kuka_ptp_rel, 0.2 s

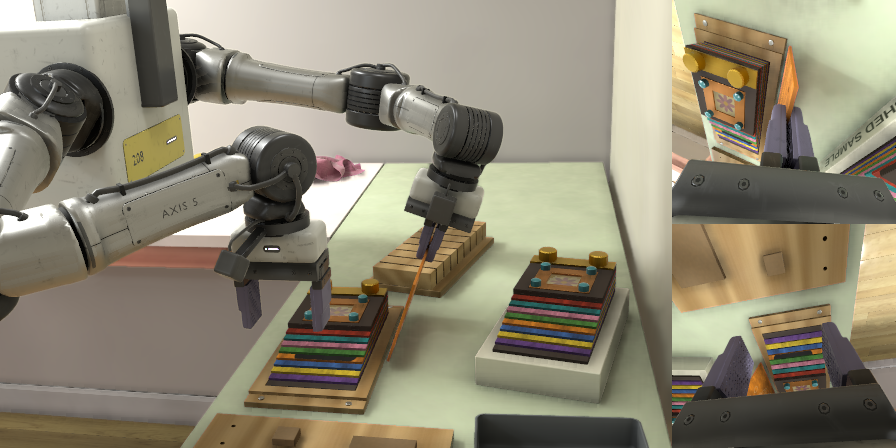R joints 52 72 -49 123 83 -99 -44, 407 -375 143, 0 0 -100, -100 0 0, 70. L joints 81 -2 -85 62 98 -99 -25, 527 -85 119, -33 0 -94, 94 0 -33, 2. Torso joints 379. Base. Camera 690 -1206 524, -24 92 -30, 97 23 -6

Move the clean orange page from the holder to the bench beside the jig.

L: PTP_REL {A1 -1.27, A2 -2.91, A3 0.30, A4 -8.23, A5 1.99, A6 -2.85, A7 -4.62}
L: GRIP(0.0)
